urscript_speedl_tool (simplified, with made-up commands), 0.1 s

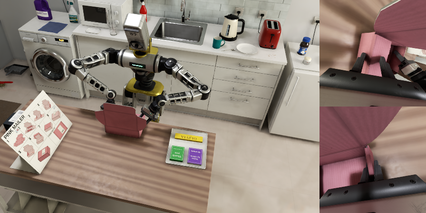R -307 1343 1349, -11 85 -52, -98 -1 20, 9. L -84 1294 1331, -60 78 -16, -80 -58 16, 42. Base. Camera 1373, 2 65 76, 100 -3 0

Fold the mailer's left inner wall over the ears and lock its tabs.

right: speedl(in_tool([0.000, 0.000, 0.000, 0.00, 0.00, 0.00]), a=5)
right: rq_move(239)
left: speedl(in_tool([-0.002, 0.014, 0.019, 0.63, 0.05, 0.21]), a=5)
left: rq_move(158)
set_base([0.000, 0.000, 0.00])
